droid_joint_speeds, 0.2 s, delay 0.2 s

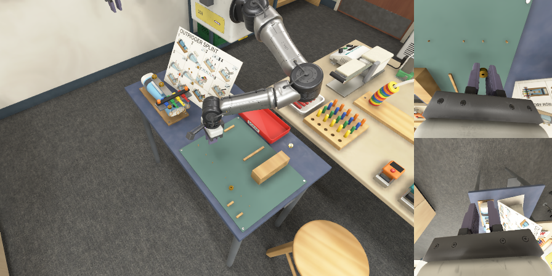R joints 134 74 -124 127 -76 91 -41, 380 -360 341, 0 0 -100, -100 -1 0, 20. L joints 67 74 -89 113 75 -73 27, 415 406 99, 0 0 -100, -25 -97 -1, 16. Torso joints 357. Base. Camera 817 871 927, -38 -46 -80, -77 64 -1

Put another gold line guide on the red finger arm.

[0.00, 0.00, 0.00, 0.00, 0.00, 0.00, 0.00, 0.78, 0.31, -0.30, -0.13, 0.42, 0.06, -0.27, 0.73, 1.00, 0.000, 0.000, 0.000, 0.00]
